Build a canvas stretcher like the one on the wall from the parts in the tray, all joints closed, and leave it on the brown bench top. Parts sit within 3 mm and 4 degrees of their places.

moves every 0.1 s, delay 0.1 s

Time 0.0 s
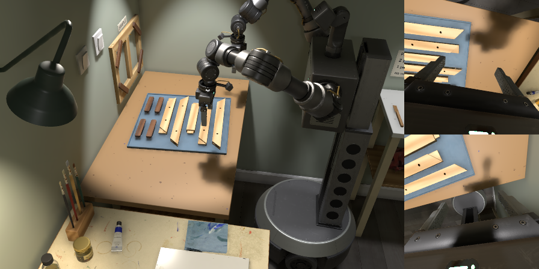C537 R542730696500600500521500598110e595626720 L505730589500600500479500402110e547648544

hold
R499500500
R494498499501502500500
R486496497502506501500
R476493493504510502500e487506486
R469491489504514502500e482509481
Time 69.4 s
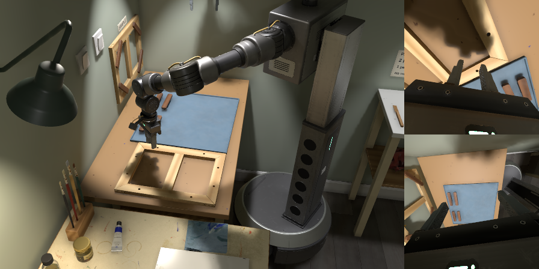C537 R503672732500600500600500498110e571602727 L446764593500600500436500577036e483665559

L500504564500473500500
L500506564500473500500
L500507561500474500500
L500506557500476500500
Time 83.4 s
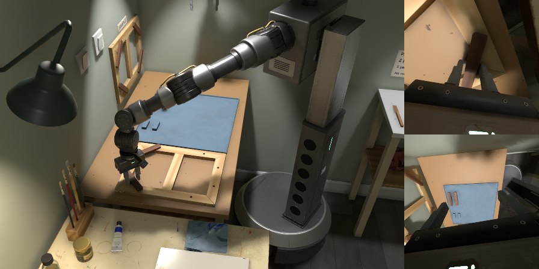C537 R503672732500600500600500498110e571602727 L431777544500600500418500443036e484678561

L500496500
L500492501
L501482506500501500500
L502474514500503500500
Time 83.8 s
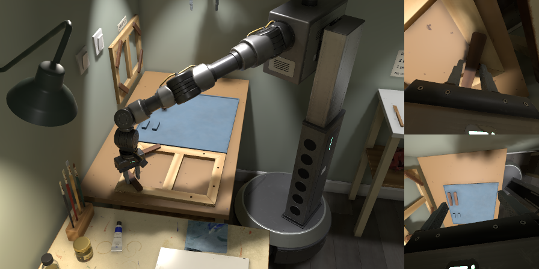C537 R503672732500600500600500498110e571602727 L431775545500600500417500444036e484674559

L503473527500505500500
L504478542500506500500
L505487554500508500500
L505495561500510500500
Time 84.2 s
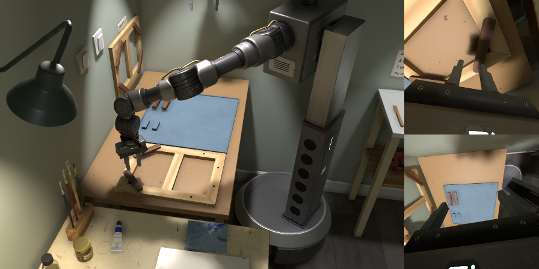C537 R503672732500600500600500498110e571602727 L432765559500600500413500450036e486668554

L505499563500510499500
L506500564500510499500e487500521
L506500563501510500500
L506500564501510500500
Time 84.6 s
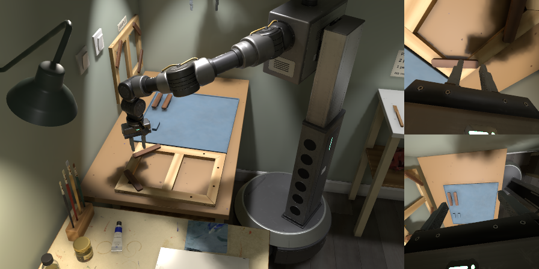C537 R503672732500600500600500498110e571602727 L434764586500600500407500464036e481668562

L507500563500510500500
L506500564500510500500
L505500563500510500500
L505500563500510500500
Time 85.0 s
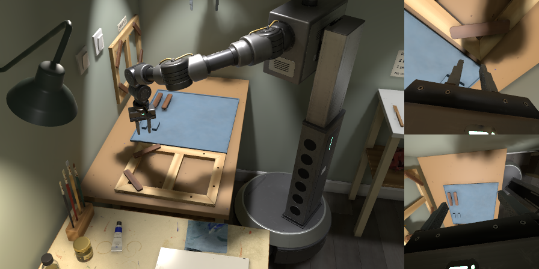C537 R503672732500600500600500498110e571602727 L436765614500600500402500478036e475671577

L506499563500510499500e487502548
L506500562500509499500
L506500564500510500500
L507501564500510500500
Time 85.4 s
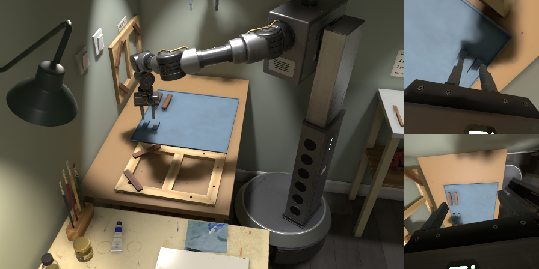C537 R503672732500600500600500498110e571602727 L439765641501600500400501493036e470672599

L506503563500510500500
L506505562501510500500
L506506563501510501500
L505507560500509501500
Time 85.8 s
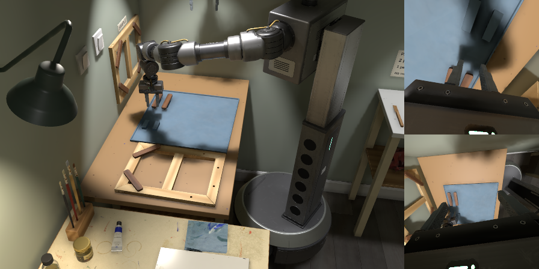C537 R503672732500600500600500498110e571602727 L441766668501600500400501508036e471675625

L505506551500508500500
L504504540500506500500
L502503525500504501500
L501502511
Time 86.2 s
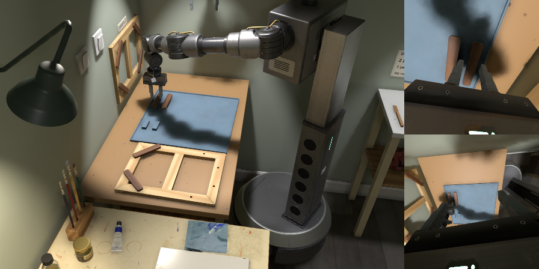C537 R503672733500600500600500498110e571602727 L443769689501600500402501519036e479677647

L500501502
hold
hold
hold
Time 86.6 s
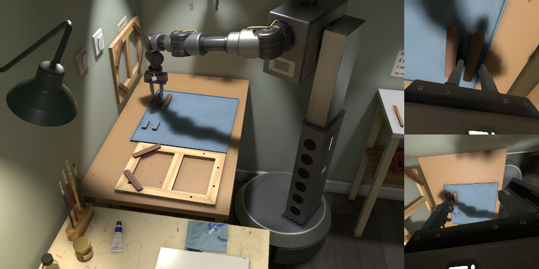C537 R503672732500600500600500498110e571602727 L443769690500600500402500520036e479677648

L500501501
L500503501
L500508501
L500512501501501500500
